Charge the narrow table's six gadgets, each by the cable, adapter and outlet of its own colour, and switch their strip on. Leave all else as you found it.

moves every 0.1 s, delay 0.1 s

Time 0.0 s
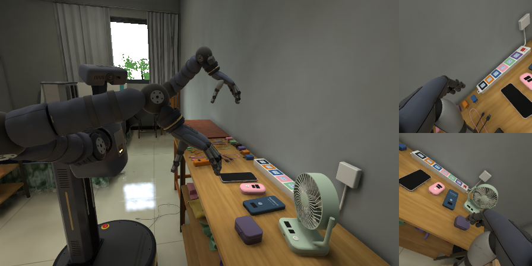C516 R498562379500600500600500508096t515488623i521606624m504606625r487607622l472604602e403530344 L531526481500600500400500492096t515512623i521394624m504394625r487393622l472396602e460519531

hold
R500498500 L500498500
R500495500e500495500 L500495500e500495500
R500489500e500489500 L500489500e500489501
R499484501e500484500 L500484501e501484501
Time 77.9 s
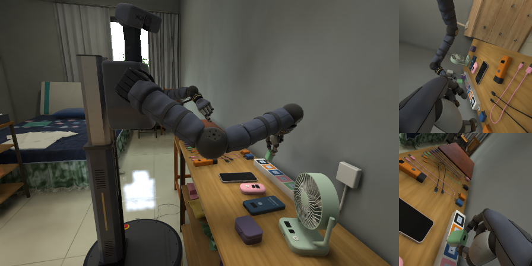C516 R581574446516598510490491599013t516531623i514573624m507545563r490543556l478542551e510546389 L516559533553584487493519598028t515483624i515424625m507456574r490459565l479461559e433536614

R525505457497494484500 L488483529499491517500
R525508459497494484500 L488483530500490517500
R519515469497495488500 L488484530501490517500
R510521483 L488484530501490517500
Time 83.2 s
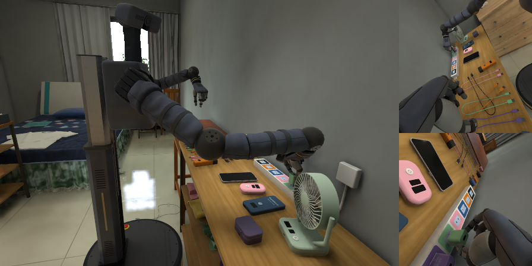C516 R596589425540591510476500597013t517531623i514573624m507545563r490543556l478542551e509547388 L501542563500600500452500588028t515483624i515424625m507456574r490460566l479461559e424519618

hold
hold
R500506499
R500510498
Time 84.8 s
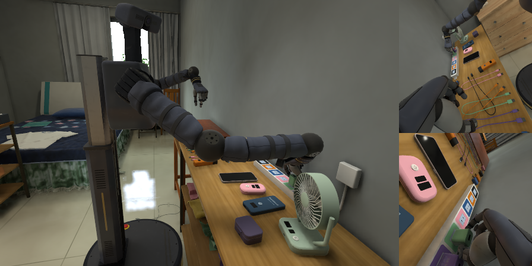C516 R596594424540591509476500597016t513531622i514578624m507545563r490543556l478542551e509548389 L501542563500600500452500588028t515483624i515424625m507456574r490460566l479461559e424519618

R500489499t502504501i502489500m500498510r500497509l501497507
R500479498499500500500t503514497i503480497m500499505r500498505l501499504e501490492
R501479495495501499500t503521493i503475494m500500497r500500497l501501498
R501484491490502499500t500488501i500496500m500500502r500500502l500500502
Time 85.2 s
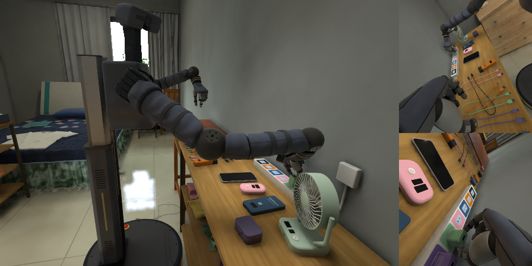C516 R596589424540592508476502597008t515536622i515574625m507543571r490541563l479540557e509546387 L501542563500600500452500588028t515483624i515424625m507456574r490460566l479461559e424519618

R501494489489503499500r500500502l500499503
R501501490492502499500t499478505i499508502r500500502
R500509496496501500500i499504501r500500502
R499513499
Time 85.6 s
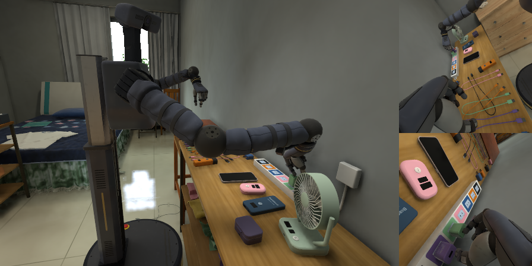C516 R597587420541591494480515597021t515521624i515571625m507543574r490540564l479539559e509544385 L501542563500600500452500588028t515483624i515424625m507456574r490460566l479461559e424519618

R498516501499500500500
R498521499i501504501
R499526498
R500528497i500508502
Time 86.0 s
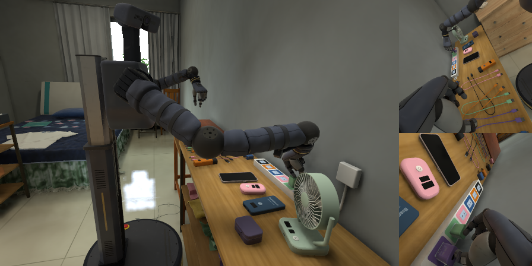C516 R596589421543590496480514597019t515520624i515566624m507543574r490540566l479539559e508545385 L500542564501600500452500588028t515483624i515424625m507456574r490460566l479461559e424519618

R499528496i500510502
Ri500512503
Ri501514503
R499527495i501515503
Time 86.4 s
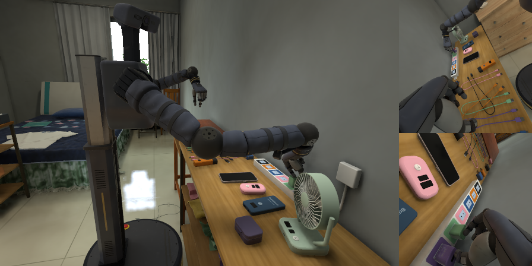C516 R596589421544590497480513597019t515520624i515566623m507543574r490540566l479539559e508546385 L499542564501600500452500588028t515483624i515424625m507456574r490460566l479461559e424519618

R499525495i501517504 L507502499500501500500t500498500i500501500
R499516496i501517504 L516510504501502498500t500499500
R499504496i501518503 L527520510501503495500
R499485498497500504500i502517502 L536527515502505492500
